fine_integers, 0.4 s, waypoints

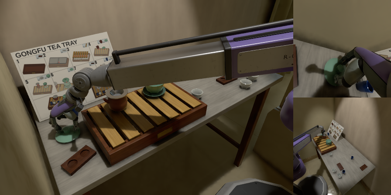R 696 602 36, 0 0 -100, 61 79 0, 44, tips 15 18 122, 23 77 123, 6 77 123, -9 32 78, -18 32 70. Base. Camera 55 735 575, 62 -53 -58, -66 -75 -3
69633,60198,3631,10082,29742,-48,4391,1543,1813,12228,2342,7712,12331,595,7695,12318,-867,3169,7796,-1844,3212,7016,0,0,0

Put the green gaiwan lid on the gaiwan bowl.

69639,60202,3673,10072,29720,-25,3406,1543,2313,12228,2342,6812,12331,595,7095,12319,-901,3102,7691,-1798,3287,7096,-1,-4,0
